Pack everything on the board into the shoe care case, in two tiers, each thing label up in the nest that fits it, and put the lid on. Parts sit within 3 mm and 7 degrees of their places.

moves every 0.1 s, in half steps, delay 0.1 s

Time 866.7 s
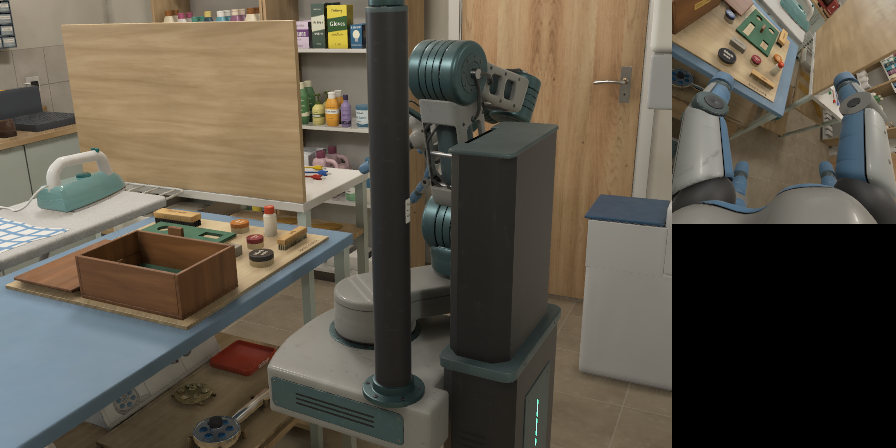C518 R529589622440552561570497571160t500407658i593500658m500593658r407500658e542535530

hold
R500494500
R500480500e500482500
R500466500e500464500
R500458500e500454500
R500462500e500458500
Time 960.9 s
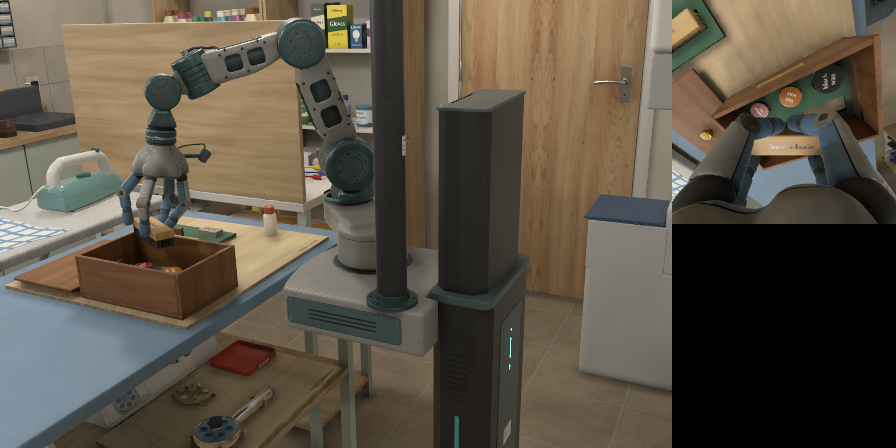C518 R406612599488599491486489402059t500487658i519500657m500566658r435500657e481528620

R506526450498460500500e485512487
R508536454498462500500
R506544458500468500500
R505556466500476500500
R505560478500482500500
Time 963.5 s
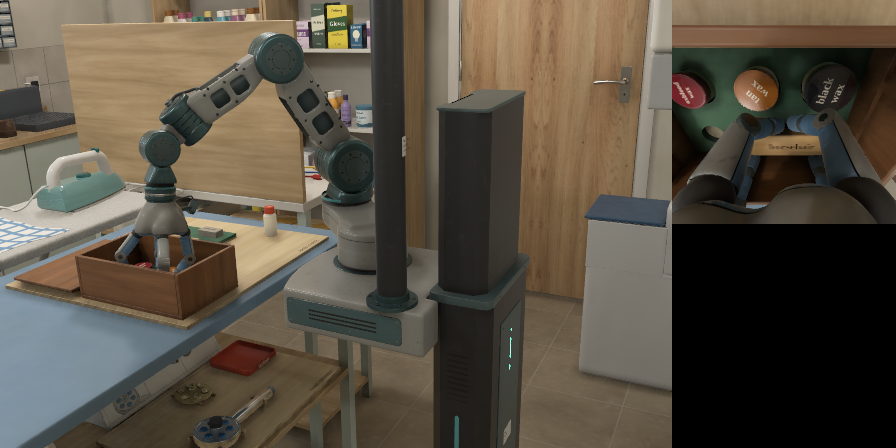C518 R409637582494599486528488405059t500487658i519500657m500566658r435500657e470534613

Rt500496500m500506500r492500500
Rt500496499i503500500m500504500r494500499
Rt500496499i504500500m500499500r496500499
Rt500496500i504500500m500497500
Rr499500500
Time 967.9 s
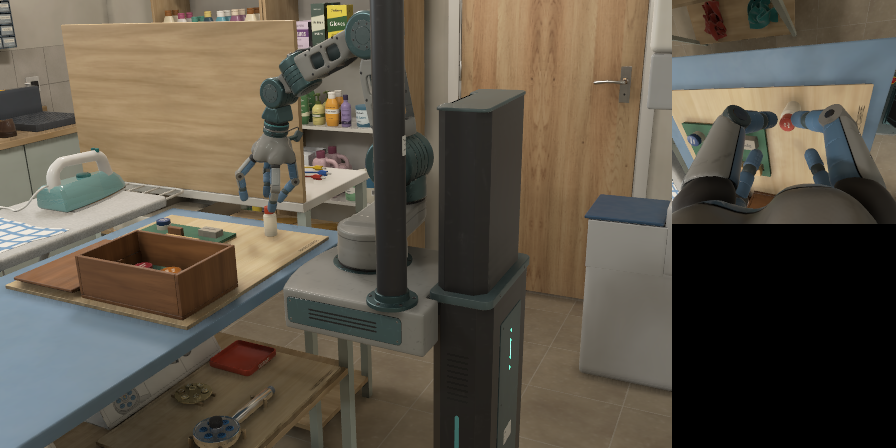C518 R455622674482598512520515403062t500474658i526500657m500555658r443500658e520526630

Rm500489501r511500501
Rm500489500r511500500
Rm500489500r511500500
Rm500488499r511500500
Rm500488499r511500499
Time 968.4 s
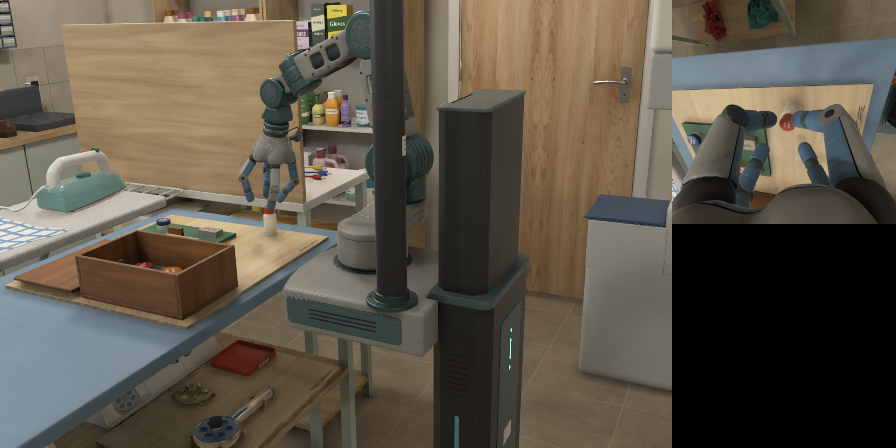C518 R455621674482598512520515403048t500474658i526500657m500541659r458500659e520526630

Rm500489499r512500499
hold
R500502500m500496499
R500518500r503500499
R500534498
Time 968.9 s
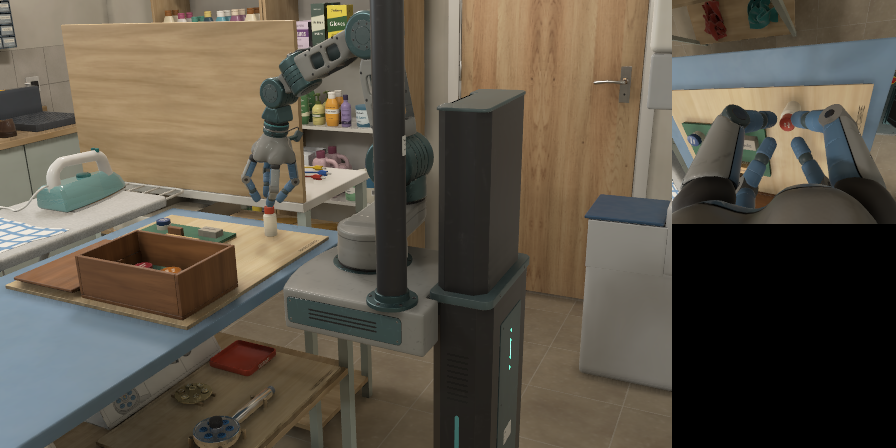C518 R455622674482598512520515403034t500474658i526500657m500527658r472500658e520526630

R500536500498500500500
R500528500
R500514500
R500504498
hold
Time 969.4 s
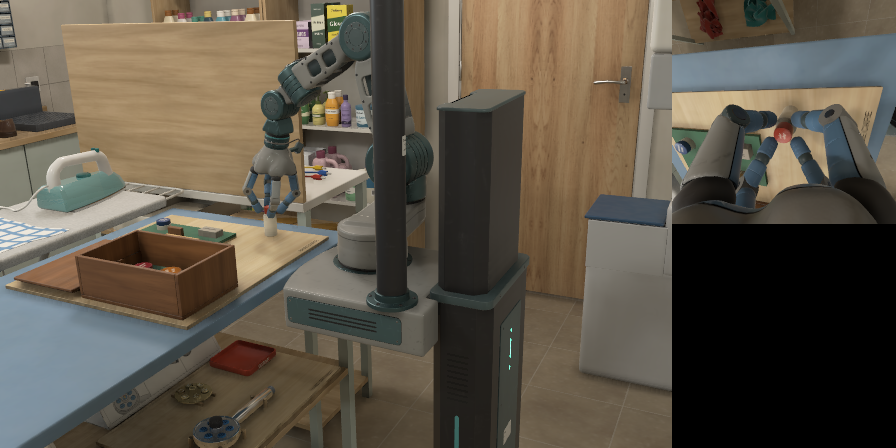C518 R455629674483598511520514403033t500474658i526500657m500526657r474500657e517527632

hold
Rt500506500i497500501m500497501r503500501
hold
hold
Ri497500500m500497500r503500500
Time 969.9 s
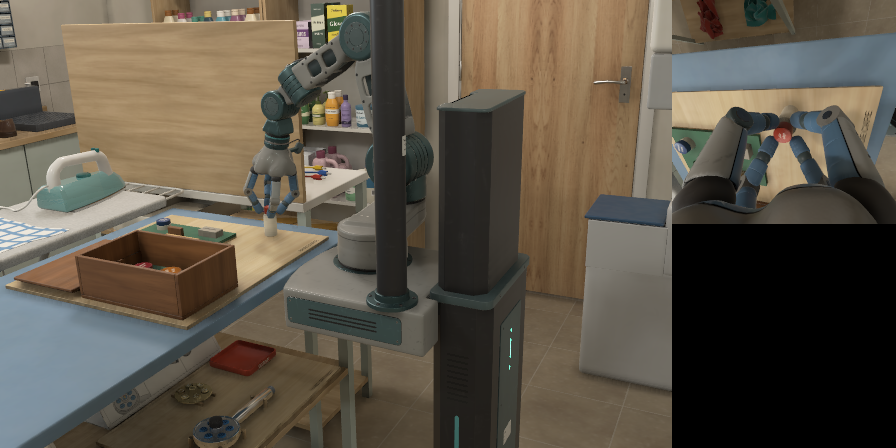C518 R455629674482598511520515403026t500479658i524500658m500524658r476500658e517527632

Ri496500500m500496500r504500500
Ri496500500m500496500r504500500
Ri496500499m500495499r504500499
Rt500501499i496500499m500495499r505500499
Ri494500498m500494498r506500498
Rt500502498m500493497
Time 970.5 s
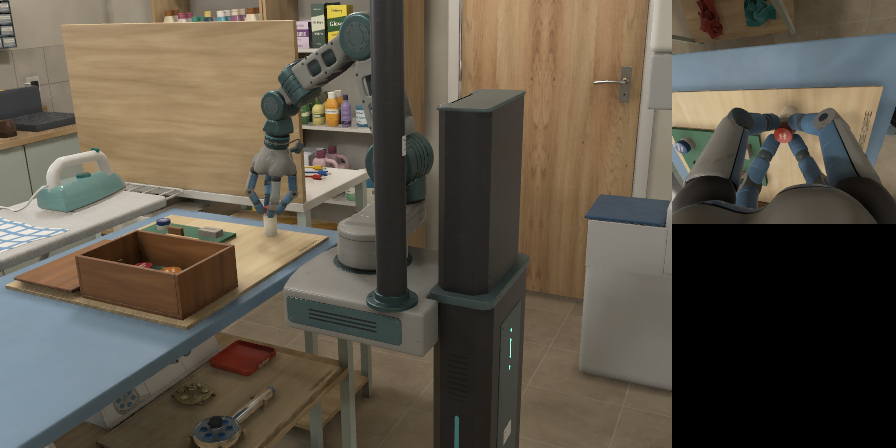C518 R455629674482598511520515403022t500479658i520500658m500521659r479500658e517527632

Ri494500498m500492497r507500497
Rt500503499i493500497
R498496500r508500497
R496480496
R490460490
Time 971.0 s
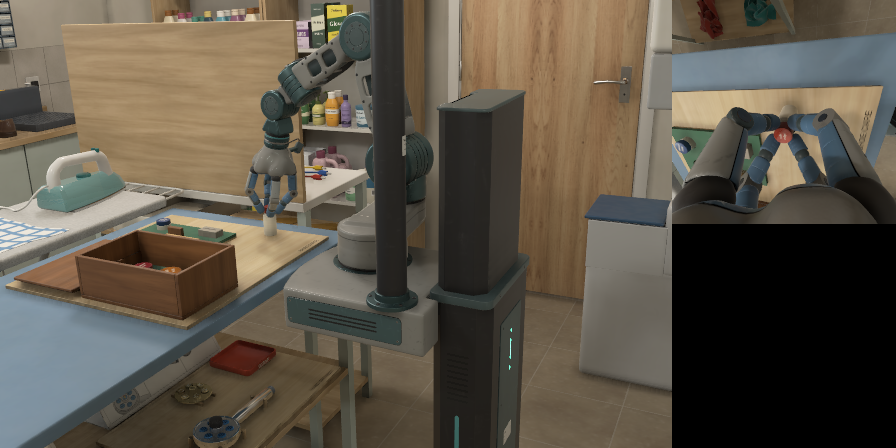C518 R455628674482598511520514403021t500480657i520500658m500520659r480500658e517527632

R475442473500498500500
R462434456500496500500
R449440440
R441454431498496498500
R443468435498496498500
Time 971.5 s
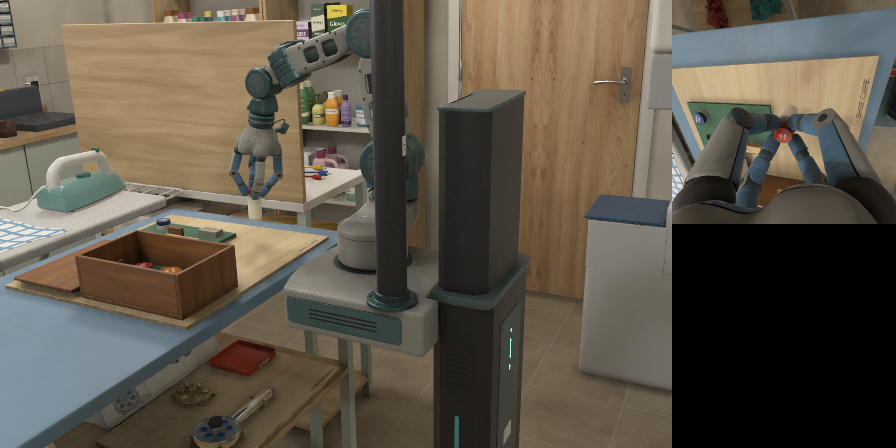C518 R446614663482598511522515404021t500480657i520500658m500520659r480500658e519525628

R448478444
R464486456500498500500
R473490469
R487496485
R496498496498498500500
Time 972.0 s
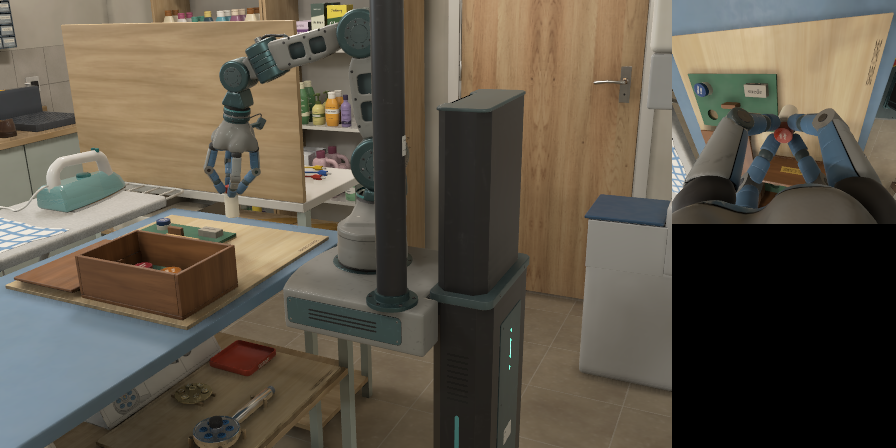C518 R436609652482598510524514404021t500480657i520500658m500520659r480500658e514525627

R500500500
hold
R498498498
R490484490
R479470475
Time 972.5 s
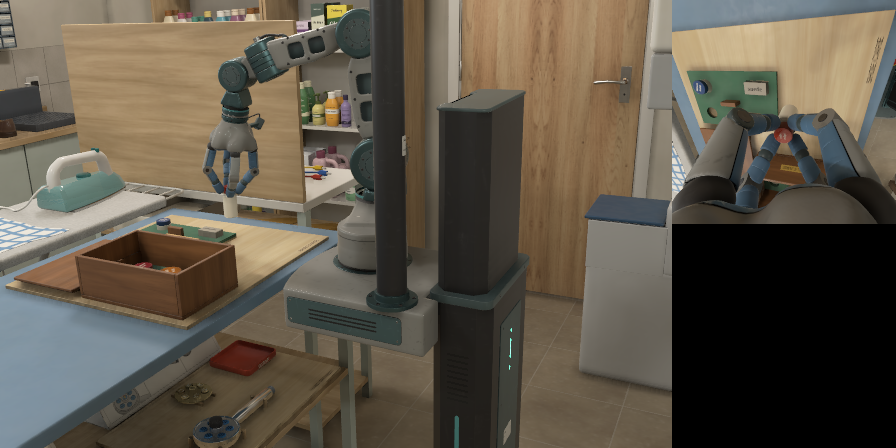C518 R435608651482598509525514404021t500480657i520500658m500520659r480500658e514525627

R458470452
R439476431
R427486421498500498500
R425490417
R426494415
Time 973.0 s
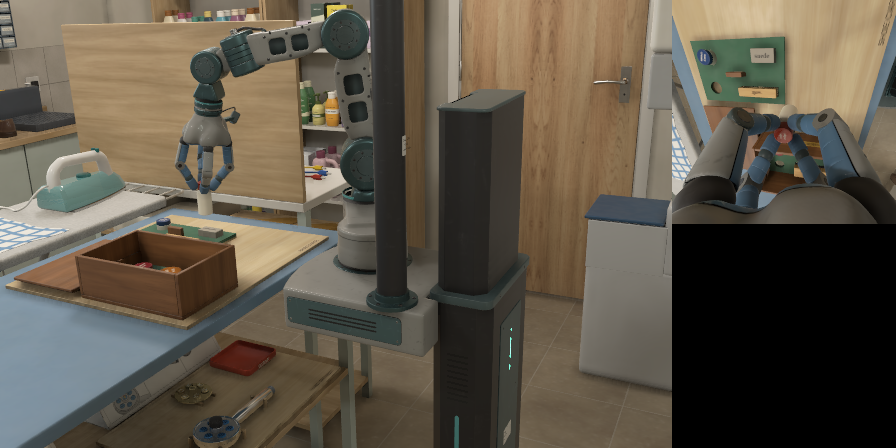C518 R421602636483598509525513404021t500480657i520500658m500520659r480500658e505525626

R426496415
R424498415498500500500
R426498415
R425502417498500500500e417522466
R425508417
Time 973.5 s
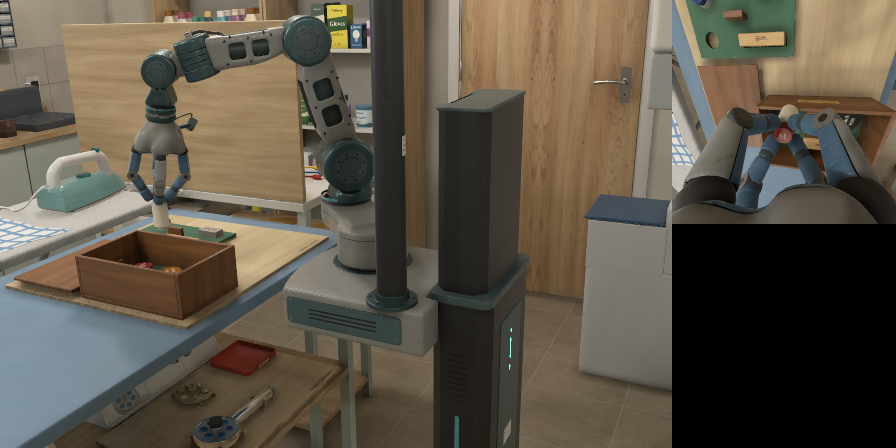C518 R402601613484598508525511404021t500480657i520500658m500520659r480500658e484527620

R431522421498500500500
R437532427
R450544444
R466550460
R477558475
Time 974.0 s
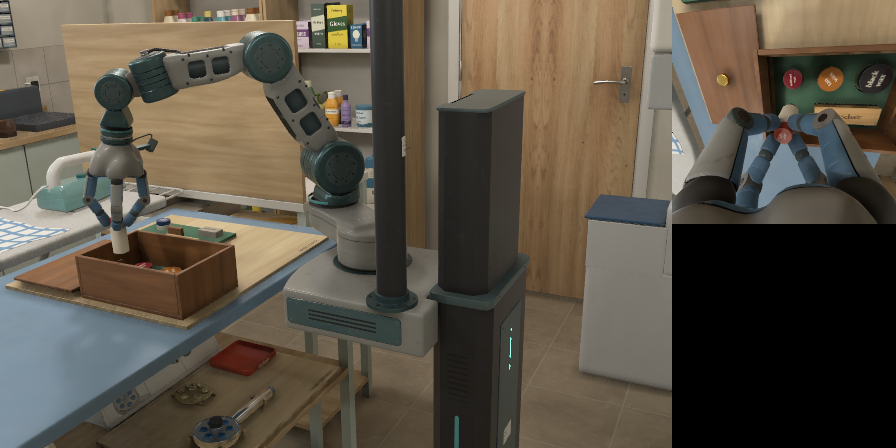C518 R385609595485599507525510404021t500480657i520500658m500520659r480500658e464533610

R487560485
R494554492
R498540498
R500522500
hold
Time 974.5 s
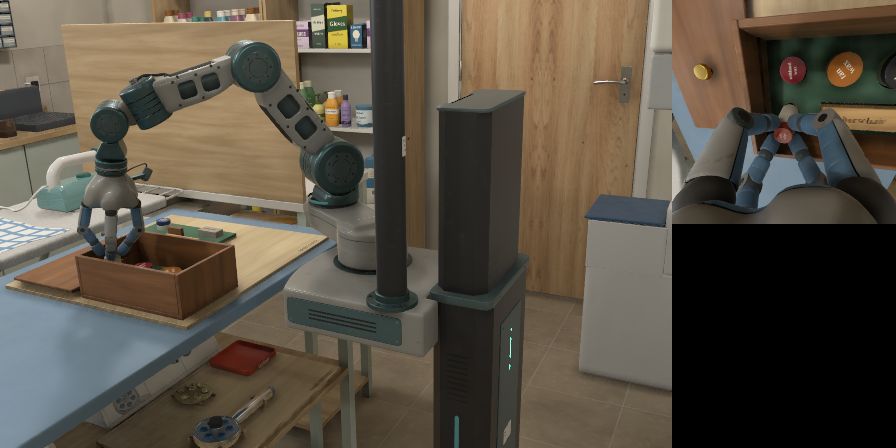C518 R383623592484599507525510404021t500480657i520500658m500520659r480500658e459537607

hold
hold
hold
R500506500498500500500
R500510498498500498500
R500512498
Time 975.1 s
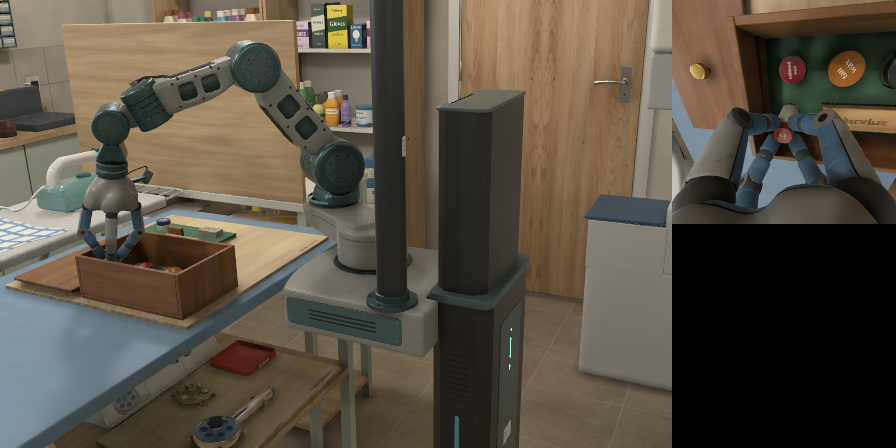C518 R383624592484599506525510404021t500480657i520500658m500520659r480500658e458537608

R500512498
R502514500
R502512500
R500506500
hold
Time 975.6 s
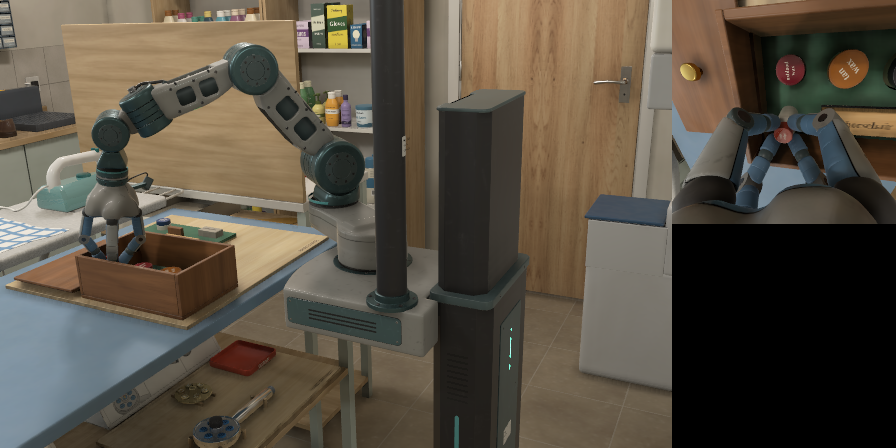C518 R383627591485599506525509404021t500480657i520500658m500520659r480500658e457538607

hold
Rt500496499i503500500m500504500r497500500
Rm500503500
Rt500496499i503500500m500503500r497500500
Rt500495500i503500500r497500500
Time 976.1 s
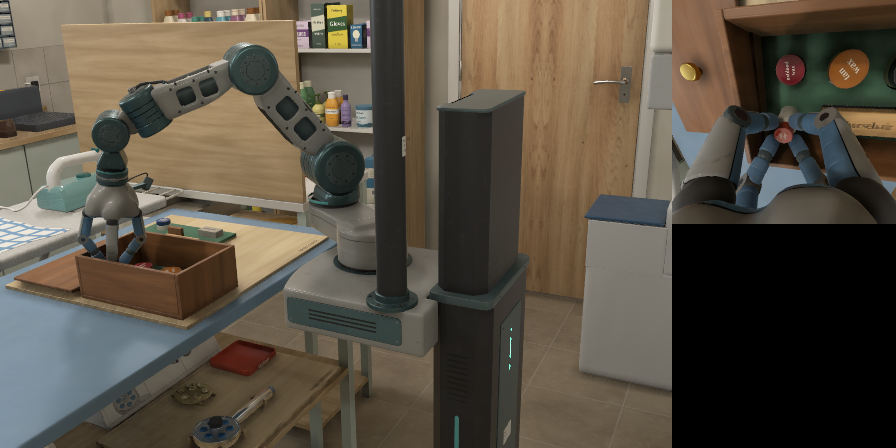C518 R383627591485599506525509404027t500477656i522500658m500523659r478500658e457538607

Rt500497501i503500500r497500500
Rm500500499r497500499
Ri502500499m500501499
hold
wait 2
R500478502
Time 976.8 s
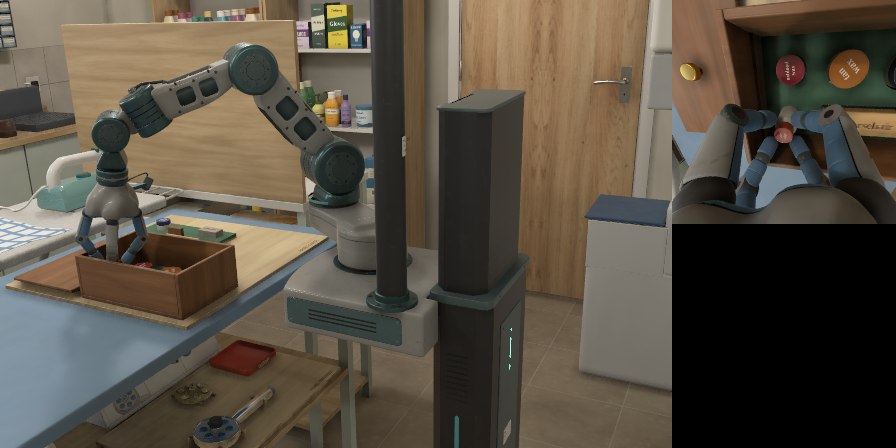C518 R383627591485599506525509404032t500473657i526500657m500524658r474500658e457538607

R502454506
R503438522498506500500
R506436544496512500500
R511458577492520500500e528494543
R516484601490526500500
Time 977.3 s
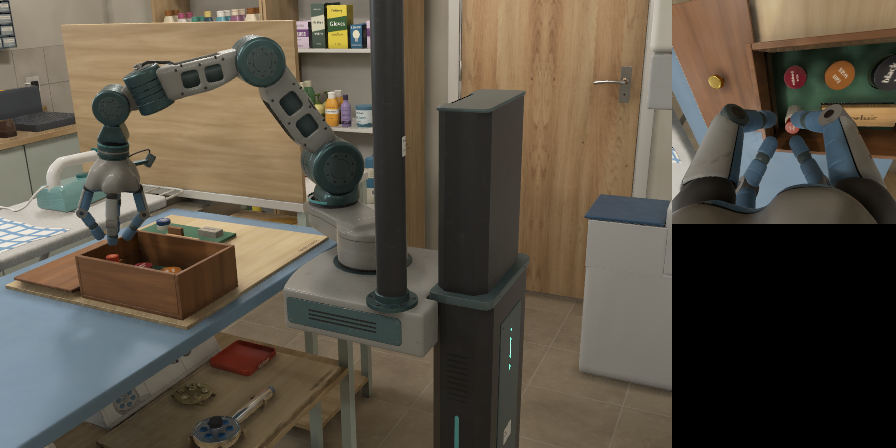C518 R384614598485599504519507402032t500473657i526500657m500524658r474500658e461535610

R519500611490530500500
R517506611490530500500
R517508609490530500500
R517508611490530500500
R517510611490530500500
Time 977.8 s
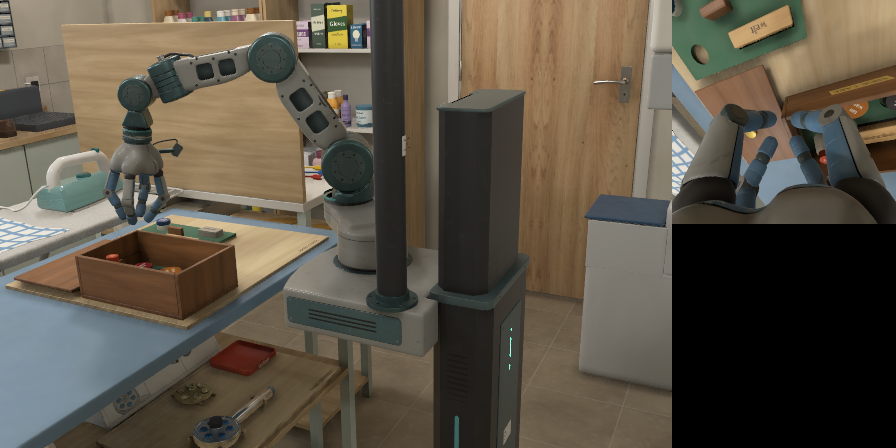C518 R388615627486599499492498400032t500473657i526500657m500524658r474500658e468535624

R517510611490530500500
R519508613490530500500
R519510611490530500500
R517516609490530500500e502524556
R516524601490528500500e498528556
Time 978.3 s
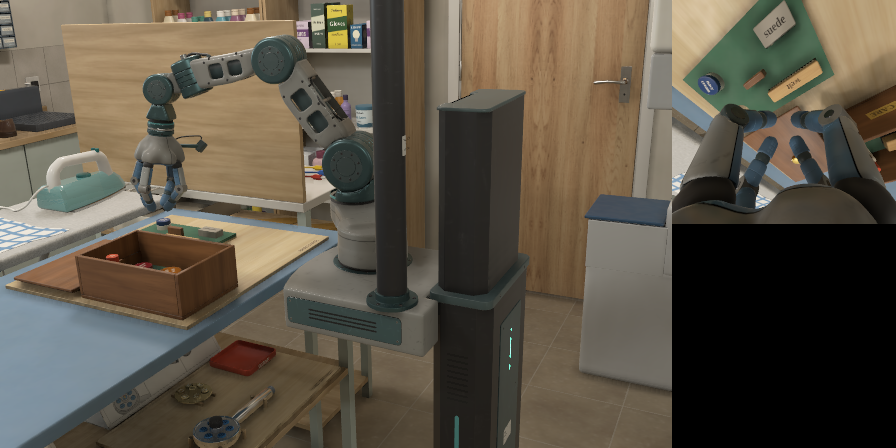C518 R393617656486599494465489407032t500473657i526500657m500524658r474500658e470537638

R513542581494522500500e496528544
R508556552496514500500
R503554524
R502540510500502502500
R502522500
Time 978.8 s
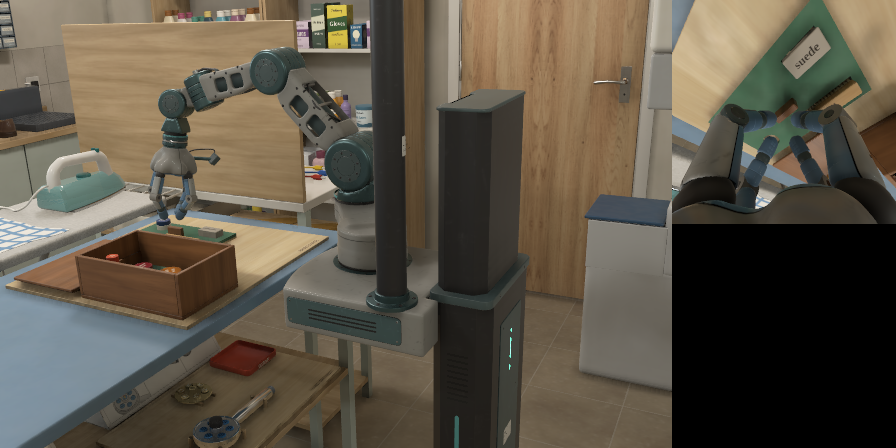C518 R396629671485599491453485413032t500473657i526500657m500524658r474500658e468544648

hold
hold
hold
Rt500507500i508500500m500496500r498500500
hold
Ri508500500r498500500
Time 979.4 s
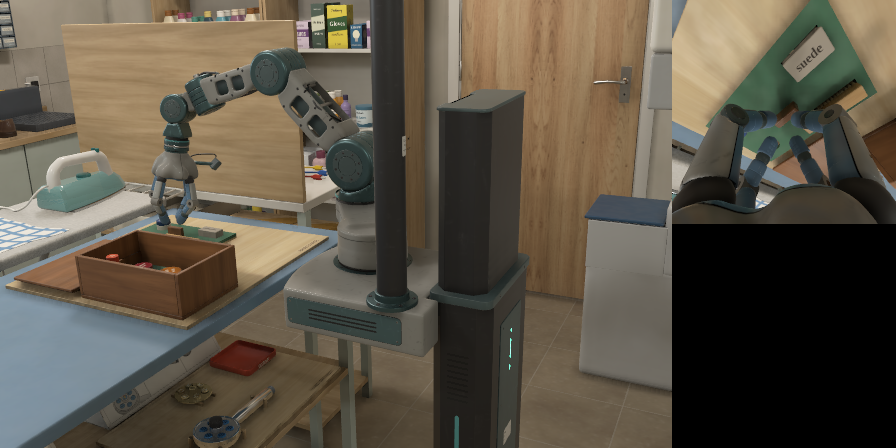C518 R396631671484598492452485413030t500474657i527500657m500524658r474500658e468545648

Rt500502500i510500500
Ri510500500
hold
hold
hold
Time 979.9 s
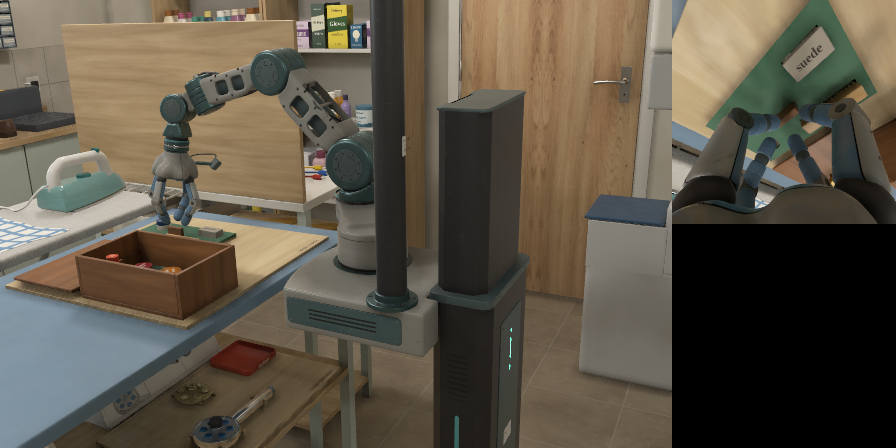C518 R396631671484598492452485413021t500480657i541500657m500521658r472500658e468545648

hold
R500518502
R500536502
R500538500500500498500
R500526500
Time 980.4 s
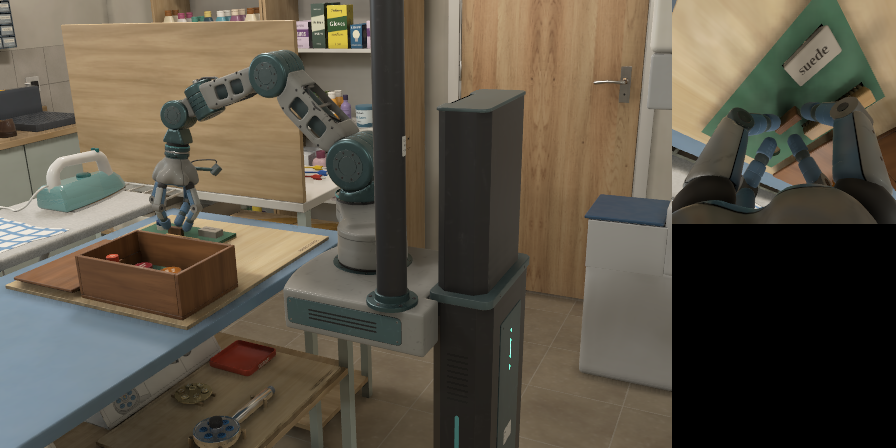C518 R396635671485598492452485413021t500480657i543500657m500520658r472500658e467546649

R500514500
hold
R500500500
hold
Rt500505500i495500500m500494500r505500500
hold
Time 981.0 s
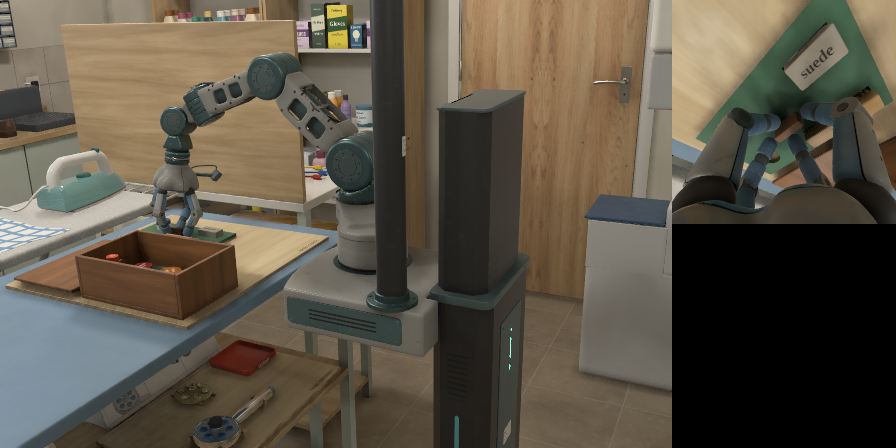C518 R396638671485599492452486413021t500480657i543500657m500520658r472500658e466547649

Rt500505500i495500500m500494500r505500500
Rt500505500i495500500m500494500r505500500
Rt500505500i495500500m500494500r505500500
Rt500501500i499500500m500497499r502500500
Rt500510494i483500494m500482490r517500492
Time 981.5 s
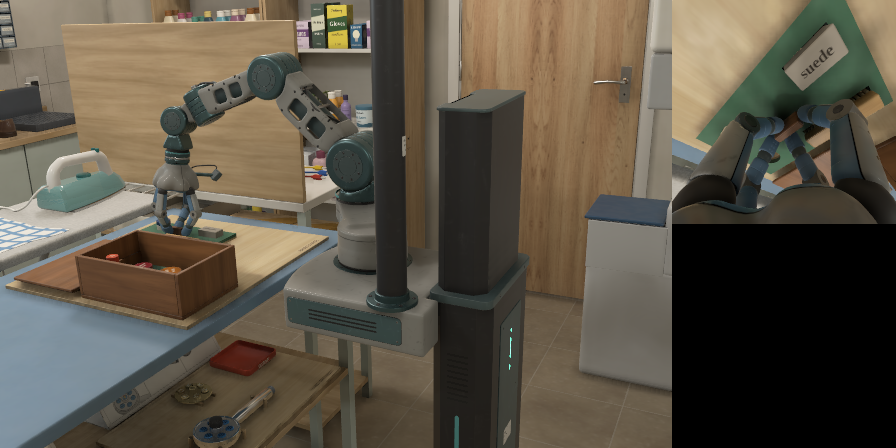C518 R396638671485599492452486413009t500486658i538500658m500514659r477500658e466547649

Rt500520486i467500484m500468476r531500480
Rt500526481i457500476m500460467r540500471
hold
hold
Rt500524483
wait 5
R500496500
hold
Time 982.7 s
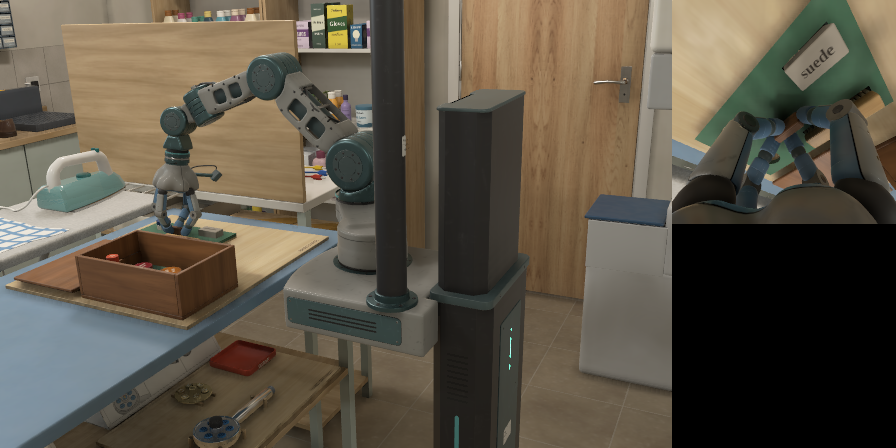C518 R396638671485599492452486413005t500488656i536500657m500512658r480500657e466547649

R500498500
hold
R500496500
R500478498
R500456494
R503434482
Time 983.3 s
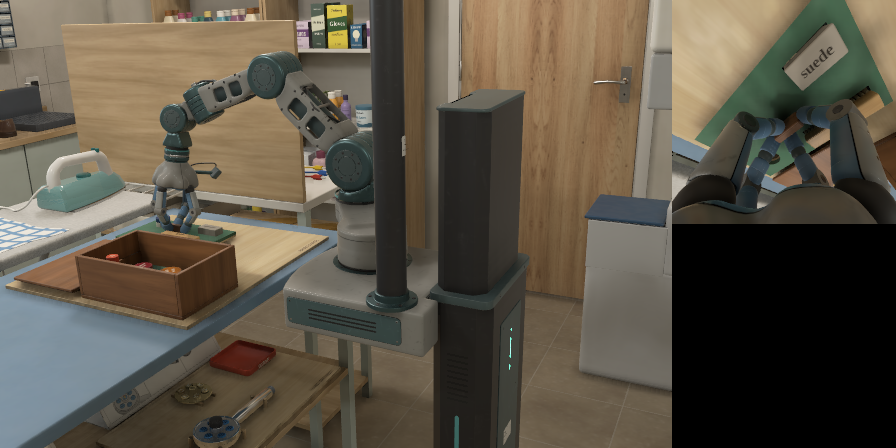C518 R395635671485599492452486413005t500488656i536500657m500512658r480500657e466546649

R503420472t500524484
R504424462
R504438460
R504458464
R503470472
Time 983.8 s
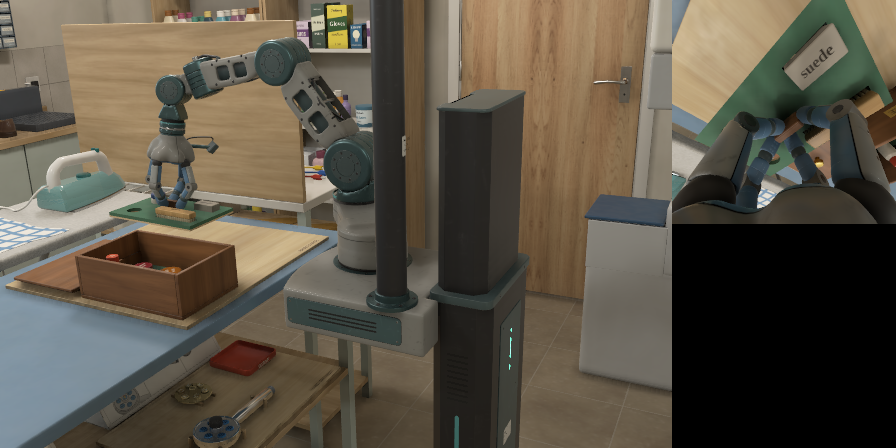C518 R396618663485599492452486413005t500488656i536500657m500512658r480500657e471539643

R503484486
hold
hold
R500498500
R500496496
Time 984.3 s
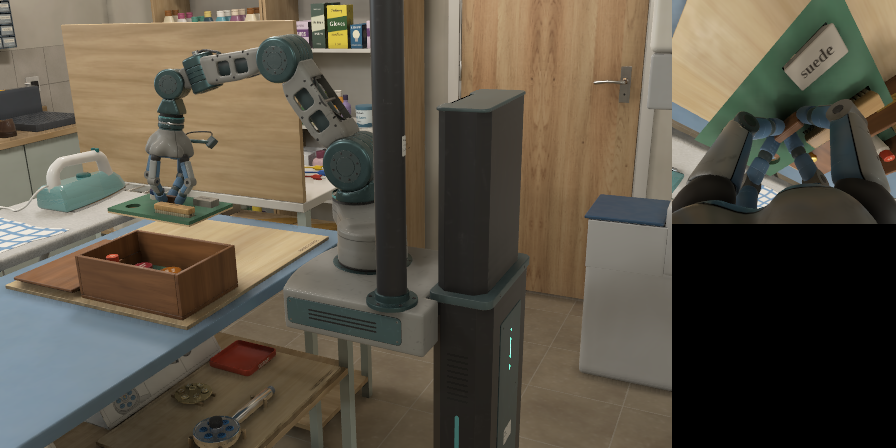C518 R397615660485599492452486413005t500488656i536500657m500512658r480500657e472537642

R501486484
R503478466
R507478438
R510486414500500498500t500523485
R510492398
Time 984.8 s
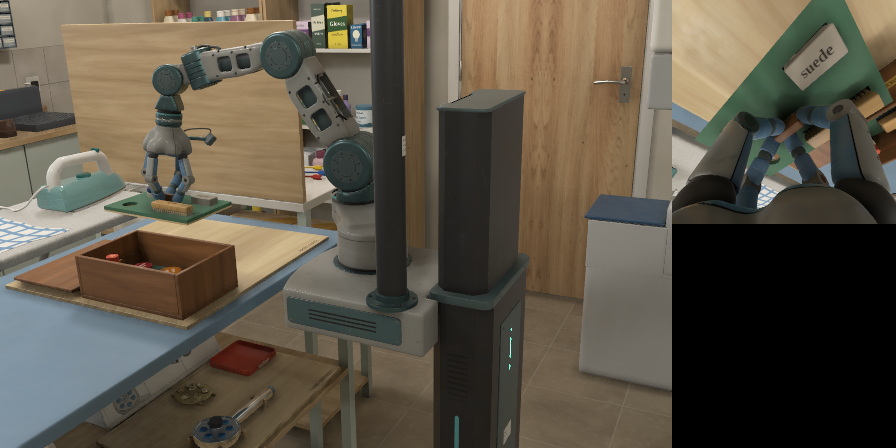C518 R398612651485599492452486413005t500488656i536500657m500512658r480500657e474535638

R511492392
R511492392498498498500
R511492394
R511494394
R511492392
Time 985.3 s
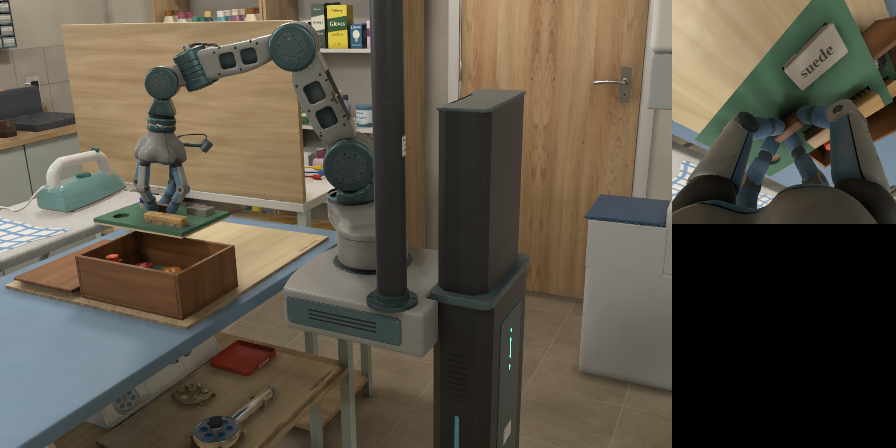C518 R400610623486599491453486413005t500488656i536500657m500512657r480500657e479530628

R511492394500498498500
R510492396
R510496408
R507502424e491506480
R506512450
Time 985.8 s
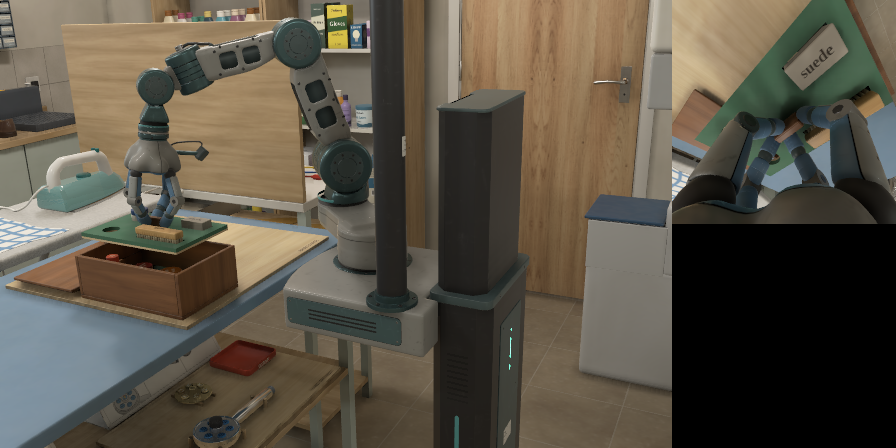C518 R403609596487599492453486413005t500488656i536500657m500512657r480500657e480528619

R505518474
R500514490
hold
hold
Rm501461467
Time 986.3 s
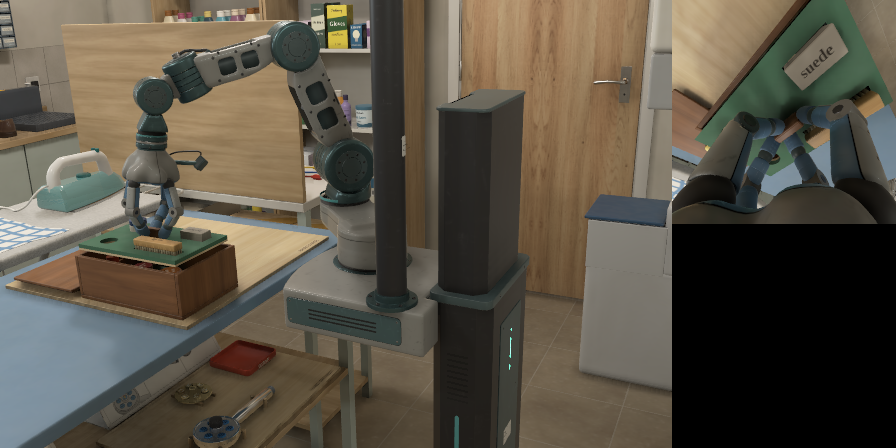C518 R403612591487599491453486413005t500488656i536500657m500512657r480500657e478529617

R502498502
R502506502
R502512502502500498500
R500514502
R500512500
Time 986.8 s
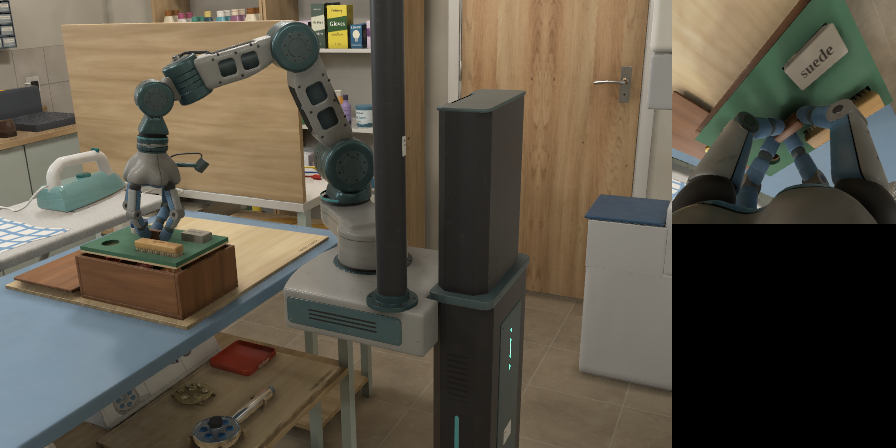C518 R403614591488599492453487413005t500488656i536500657m500512657r480500657e478529617

R502512500
R502510500
R500506500
Rt500522486m501461467r539500471
hold
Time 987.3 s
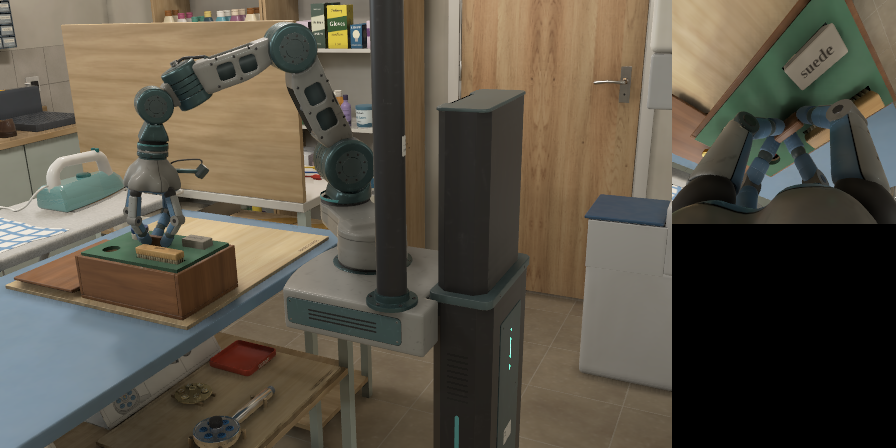C518 R403617591488599492453487413005t500488656i536500657m500512657r480500657e477530617

hold
R500510500
R500524500
R500530500
R502530500
R502528500
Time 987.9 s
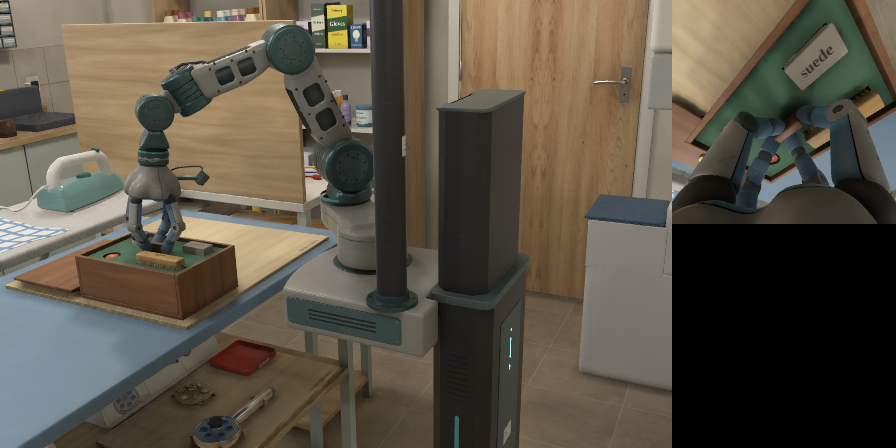C518 R403621591488599492453487413005t500488656i536500657m500512657r480500657e475530616

R500524500
R500514500
hold
hold
hold
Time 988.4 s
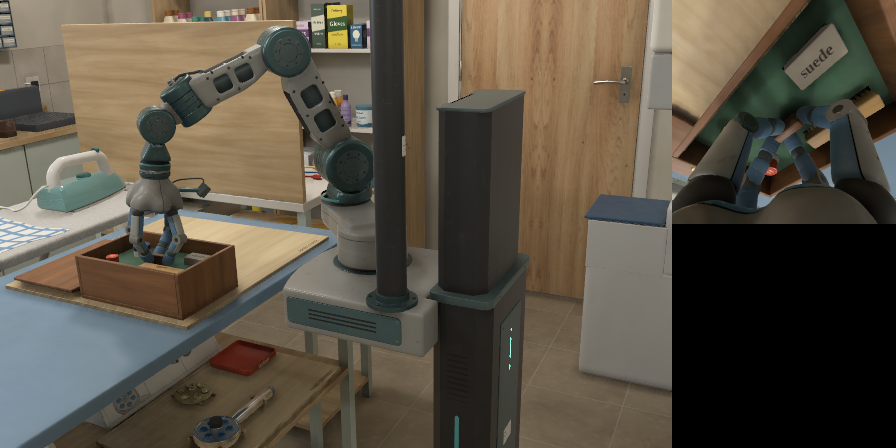C518 R403627591488599492453487413005t500488656i536500657m500512657r480500657e474531616

Rt500492500i506500500m500504499r495500499
Rt500489500i510500500m500507500r493500499
Rt500490498i509500499
Rt500493500i510500499m500507499r492500499
R500502500t500502501i502500500m500504500r497500501
